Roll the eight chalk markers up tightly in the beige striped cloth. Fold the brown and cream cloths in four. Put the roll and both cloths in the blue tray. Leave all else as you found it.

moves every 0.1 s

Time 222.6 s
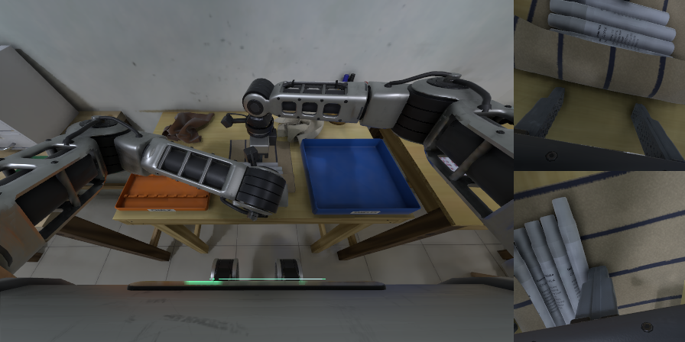C556 R501608333500600500501500600000e567542307 L501607300500593537600500499080e432556302 E500556

R500500493 L500500493e504492504
R500500495
L500500499
hold
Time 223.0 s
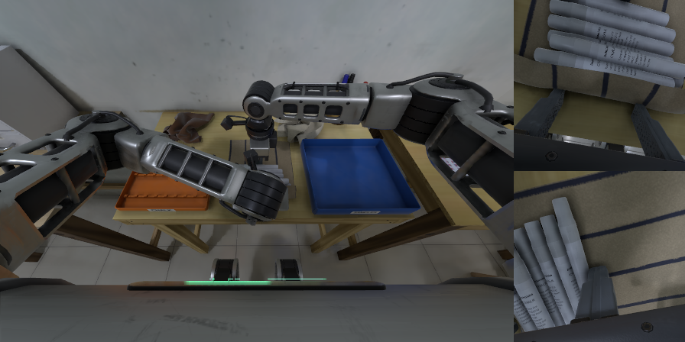C556 R501608330500600500501500600000e568542307 L501607298500593537600500499080e433554303 E500556

hold
hold
hold
hold
L500499501505500500500e505492504
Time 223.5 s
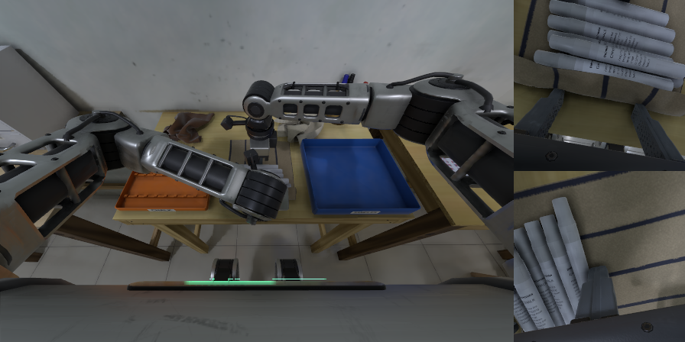C556 R501608331500600500501500600000e568542307 L501607298500593537600500499080e433554303 E500556

L500498503511500500500e511486507
L501498503513500500500e516483508
L501498503513500500500e518484507
L501498503513500500500e519485506
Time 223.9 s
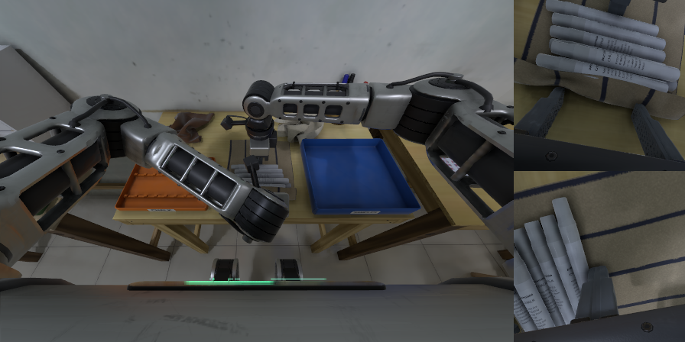C556 R501608331500600500501500600000e568542307 L501606300500585553600500499080e439548306 E500556

L501498503513500500500e521485505
L500497503513500500500e522485504
L500498503513500500500e525486502
L500498503513500500500e526487501
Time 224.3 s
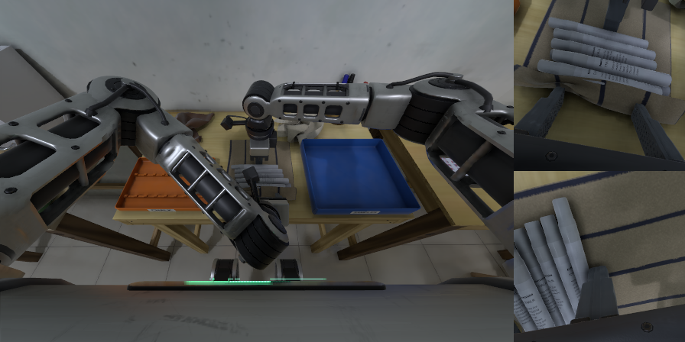C556 R501608331500600500501500600000e568542307 L501606301501575567600500499080e449542308 E500556

L501498503512500500500e526490499
L501498502508500500500
L500499501
hold
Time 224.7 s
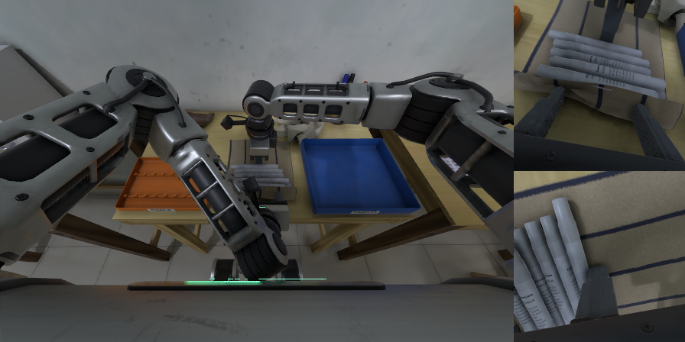C556 R501608331500600500501500600000e568542307 L502604302501564577600500499080e456539307 E500556

hold
hold
R500500501
R500500502
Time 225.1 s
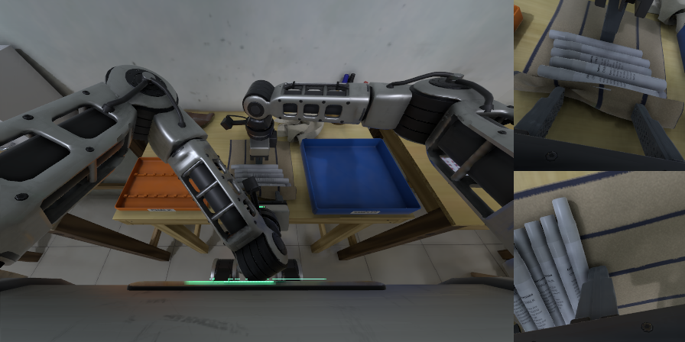C556 R501608331500600500501500600000e568542307 L502605302501564577600500499080e456539307 E500556

R500500504
R500500505
R500500507
R500500508
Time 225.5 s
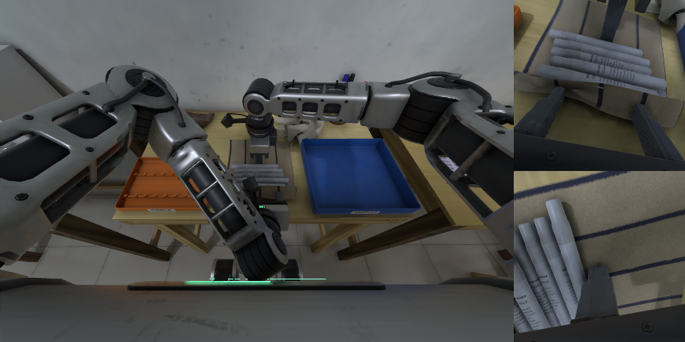C556 R501608333500600500501500600000e567542307 L502605302501564577600500499080e456539307 E500556

R501500509
R501500509
R500500511
R500500512
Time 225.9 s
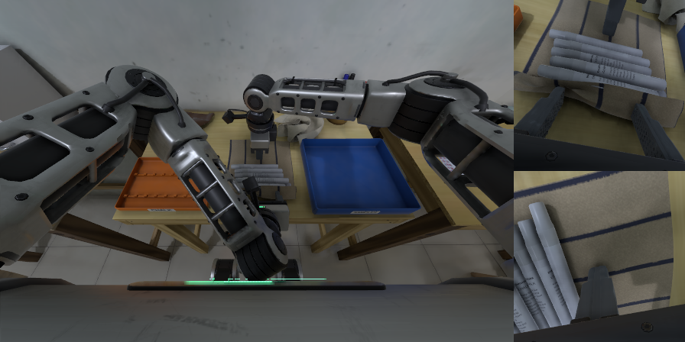C556 R501608337500600500501500600000e566542307 L502605302501564577600500499080e456539307 E500556

R501499515
R502498518
R502498520
R501498519
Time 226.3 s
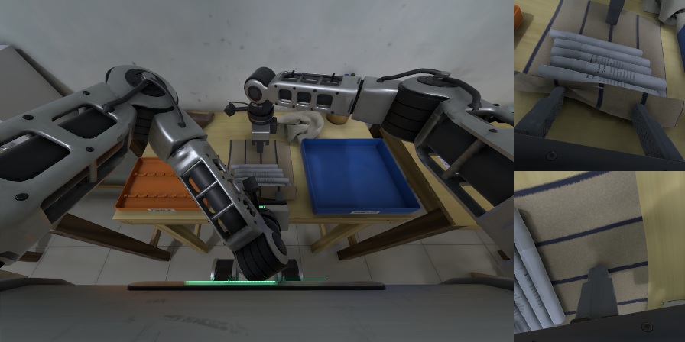C556 R502607344500600499501501600000e563541307 L502605302501564577600500499080e456539307 E500556

R501499512
hold
hold
R500500500
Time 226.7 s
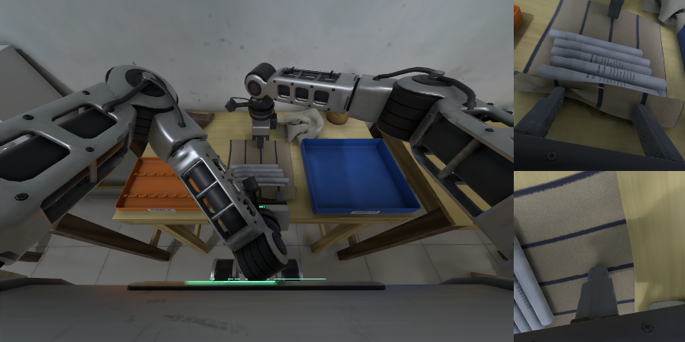C556 R502607347500600500501500600000e561541308 L502605302501564577600500499080e456539307 E500556

R500500501500500500533
R499500505
R497500508
R497501508
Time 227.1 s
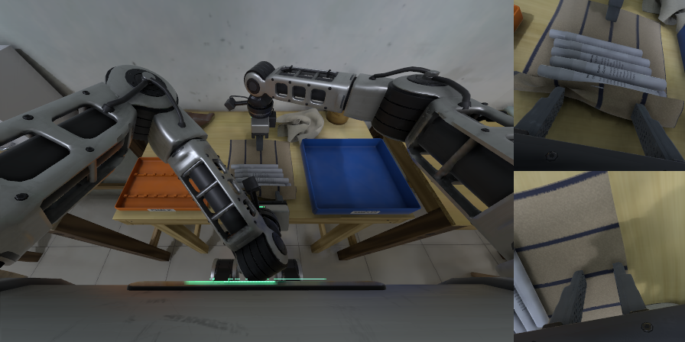C556 R502607349500600500501500600033e559541308 L502605302501564577600500499080e456539307 E500556

R498502506
R499503503
R500503501
R500504500
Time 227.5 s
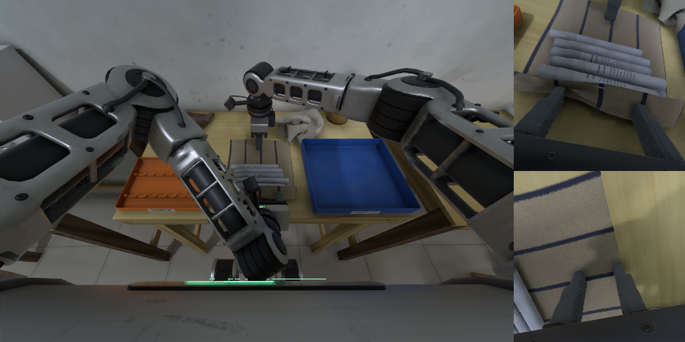C556 R501608351500600500501500600033e558542308 L502605302501564577600500499080e456539307 E500556

R500504500
hold
hold
R500502500500500500497
R500502499e501497500
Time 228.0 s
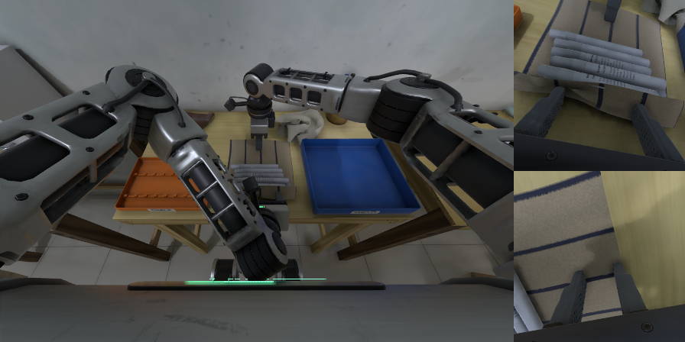C556 R501609351500600500501500600030e558542308 L502605302501564577600500499080e456539307 E500556

R500502498500500500497
hold
R501502498500500500497
hold
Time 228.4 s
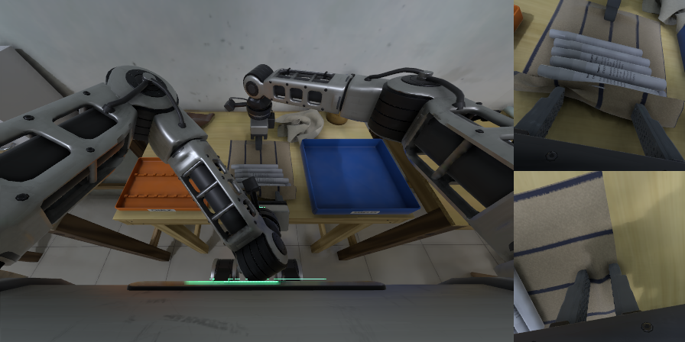C556 R501609350500600501501499600024e558541308 L501605302501564577600500499080e456539307 E500556

R501502498499500500497
hold
R500502498500500500497
hold
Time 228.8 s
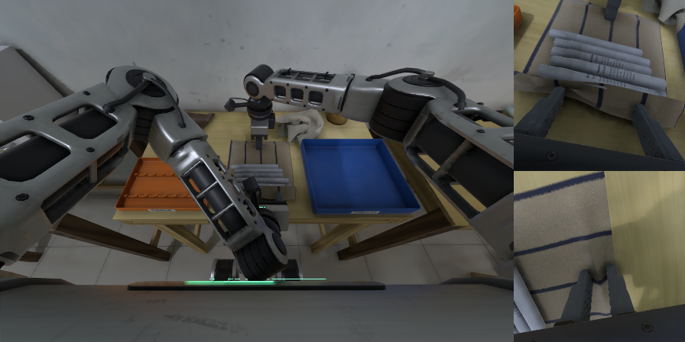C556 R501609350500600500501500600018e559541308 L502605302501564577600500499080e456539307 E500556

R500502498500500500497
hold
R501502498499500500497
hold
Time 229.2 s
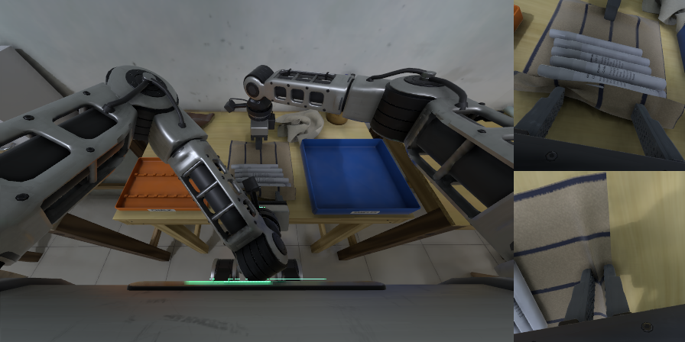C556 R501609349500600500501500600013e559541308 L502605302501564577600500499080e456539307 E500556

R500502498500500500497
R500502498
R500502498499500500497
R500502498
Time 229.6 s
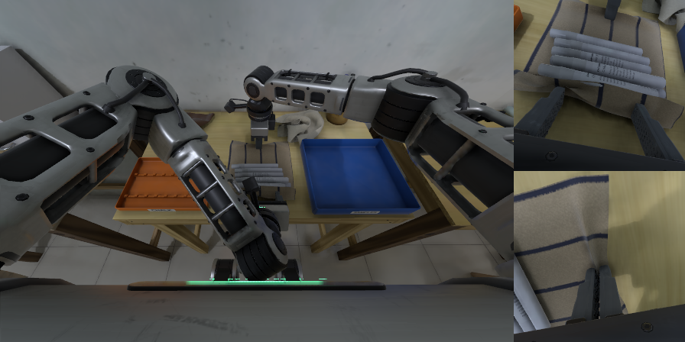C556 R501609349500600501501499600004e559541308 L502605302501564577600500499080e456539307 E500556

R500502498500500500497
hold
R501502498
R501502498
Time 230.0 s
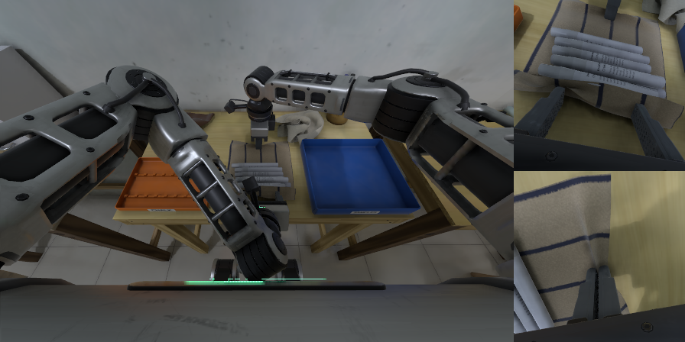C556 R501609348499600501501499600002e560542308 L502605302501564577600500499080e456539307 E500556

R500502498
R500502498499500499508
R500502497
hold
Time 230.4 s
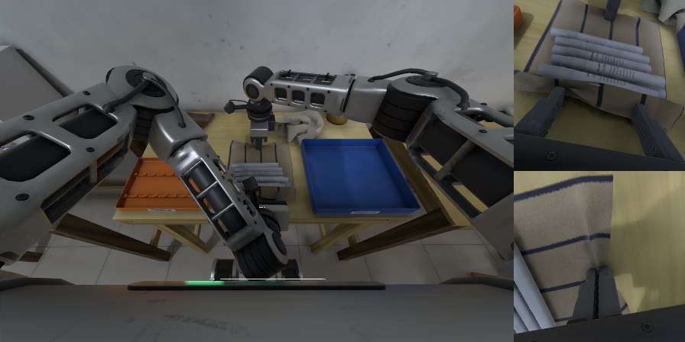C556 R501609348500600500501500600002e560541308 L501605302501564577600500499080e456539307 E500556

R501502498
R501502498
hold
R500502498
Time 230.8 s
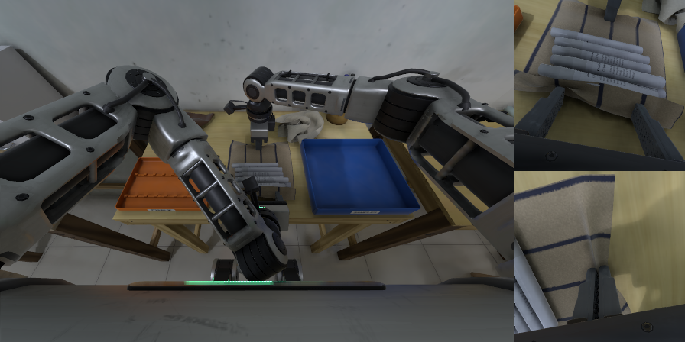C556 R501609347500600500501500600002e560541308 L502605302501564577600500499080e456539307 E500556

hold
hold
hold
hold
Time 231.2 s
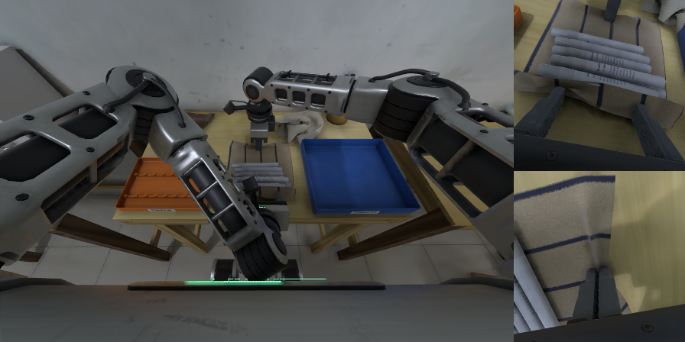C556 R501609347500600500501500600002e560542308 L502605302501564577600500499080e456539307 E500556

hold
hold
hold
R501502499500500500490
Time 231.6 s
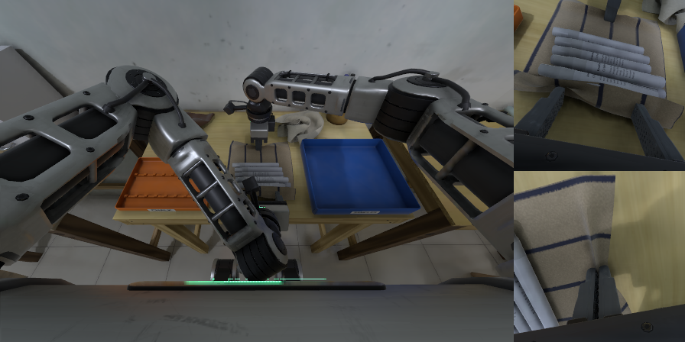C556 R501609347500600500501500600002e560542308 L502605302501564577600500499080e456539307 E500556

hold
hold
hold
hold
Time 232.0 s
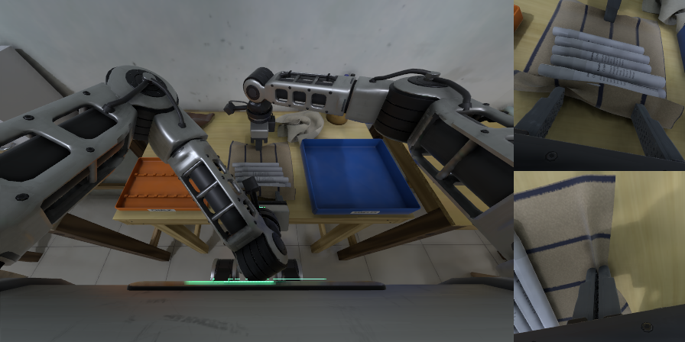C556 R501609347500600501501499600002e560542308 L502605302501564577600500499080e456539307 E500556

hold
hold
hold
hold
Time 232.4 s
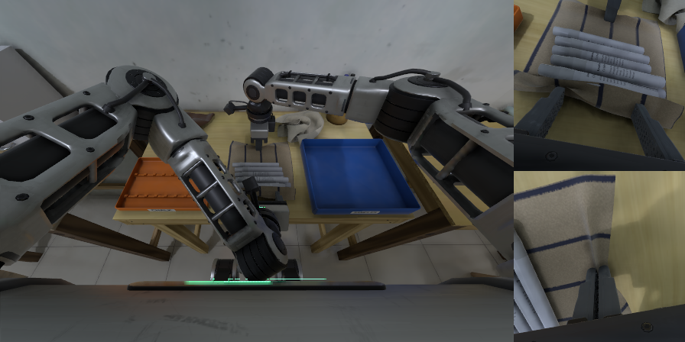C556 R501609347500600501501499600002e560542308 L502605302501564577600500499080e456539307 E500556

R501497499
R501493499
R500489499
R499488498
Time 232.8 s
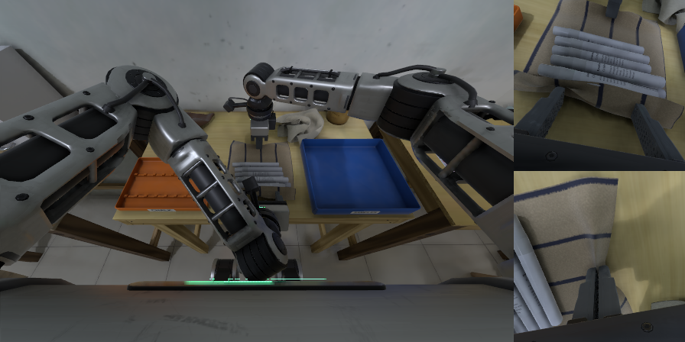C556 R501606346500600500501500600002e561540308 L502605302501564577600500499080e456539307 E500556

R500489497
R500489496
R500489495
R500489494499500500500
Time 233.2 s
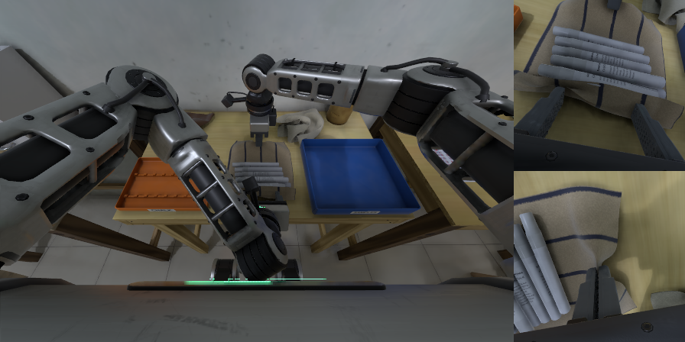C556 R501601345500600500501500600002e563538308 L502605302501564577600500499080e456539307 E500556

R500488492498500500500
R500487491497500500500
R500488489496500500500
R500489488496500500500
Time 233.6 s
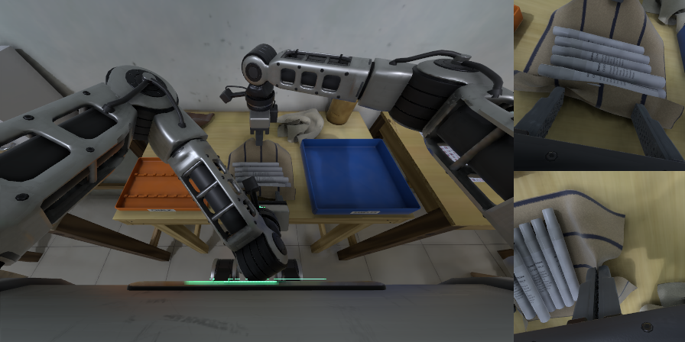C556 R501596340500600496501504600002e564536308 L502605302501564577600500499080e456539307 E500556

R500491488497500500500
R500493489498500500500
R500495489497500500500e503496500
R500496489497500500500e503496500
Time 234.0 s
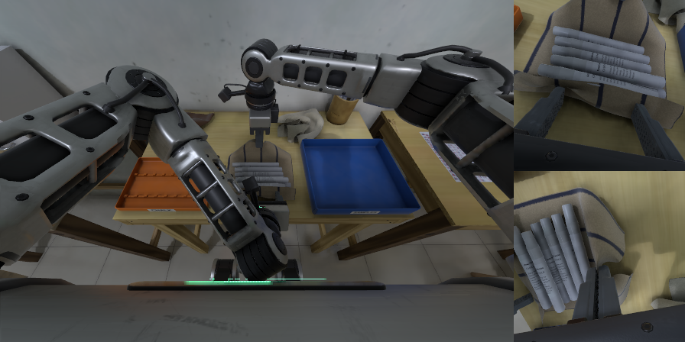C556 R501593336500600493501507600002e566535308 L502605302501564577600500499080e456539307 E500556

R500496490497500500500
R500496491
R500496492498500500500
R500496492498500500500
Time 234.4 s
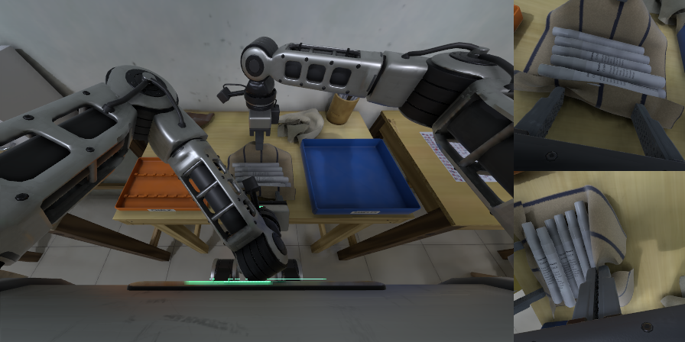C556 R501591332500599489501511599002e567534308 L502605302501564577600500499080e456539307 E500556

R500496492498500500500
R500495493498500500500
R500495493498500500500
R500496493
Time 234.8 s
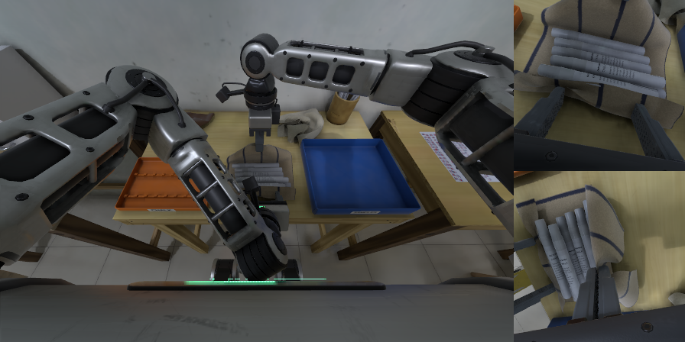C556 R501589328500599486501514599002e568534308 L502605302501564577600500499080e456539307 E500556

R500496493499500500500
R500495493498500500500
R499495494498500500500
R499495494498500500500
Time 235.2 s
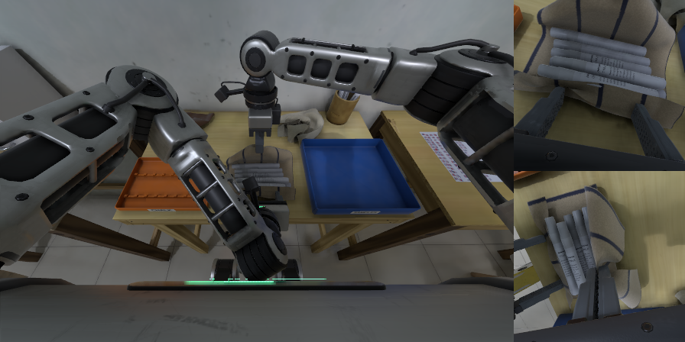C556 R501587326500599484501516599002e568533308 L502605302501564577600500499080e456539307 E500556

R500495494498500500500
R500496494
R500496495498500500500
R500495495
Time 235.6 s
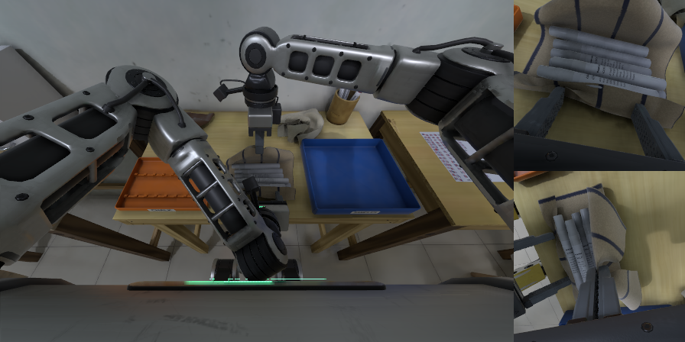C556 R501585323500598482501518598002e569533308 L502605302501564577600500499080e456539307 E500556

R500495495498500500500
R500496496
R500496497498500500500
R500496497
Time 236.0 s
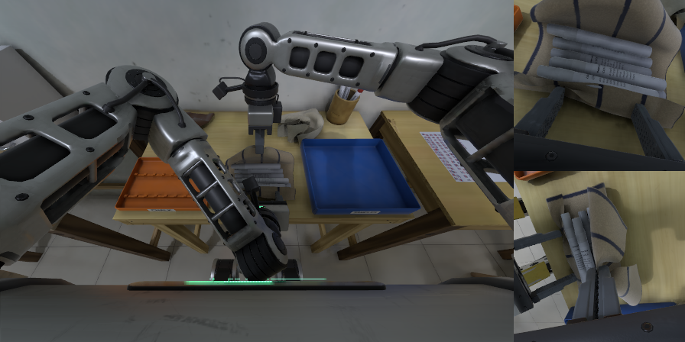C556 R501583322500598480501520598002e569532308 L502605302501564577600500499080e456539307 E500556

R500497498499500500500
R500499499
hold
hold
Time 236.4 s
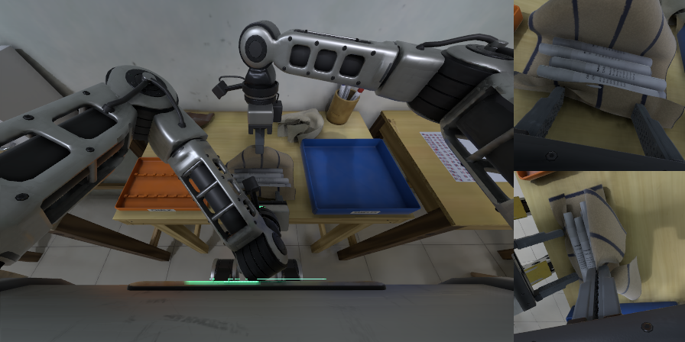C556 R501583321500598479501521598002e569532308 L502605302501564577600500499080e456539307 E500556

hold
hold
hold
hold
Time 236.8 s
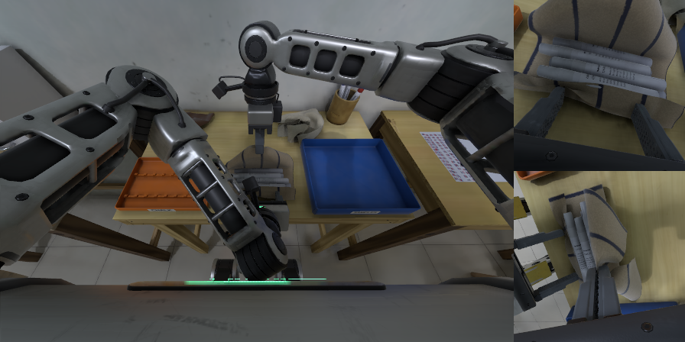C556 R501583321500598479501521598002e569532308 L502605302501564577600500499080e456539307 E500556

hold
hold
hold
hold
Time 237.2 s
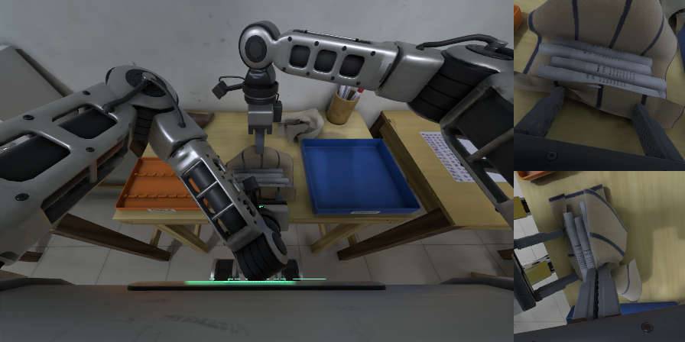C556 R501583321500598479501521598002e569532308 L502605302501564577600500499080e456539307 E500556

hold
hold
hold
R500498498499500500500
R500496496498500500500
